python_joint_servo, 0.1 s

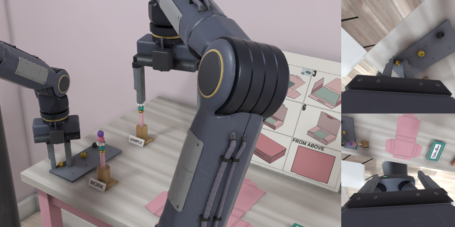R joints -31 13 9 79 -18 101 38, 367 -86 305, 0 0 -100, 0 -100 0, 110. L joints -4 32 -11 93 -17 55 36, 495 268 21, 0 0 -100, 52 -85 0, 27. Torso joints 397. Base. Camera -455 -413 717, 83 33 -44, 36 -93 -1
right.servo_j([-0.542, 0.227, 0.152, 1.380, -0.306, 1.758, 0.671])
right.gripper.move(0.110)
left.servo_j([-0.074, 0.555, -0.196, 1.617, -0.299, 0.967, 0.624])
left.gripper.move(0.027)
torso.move(0.397)
base.move(0.000, 0.000, 0.000)

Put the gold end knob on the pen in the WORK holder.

left.servo_j([-0.075, 0.555, -0.196, 1.616, -0.299, 0.969, 0.624])
left.gripper.move(0.010)
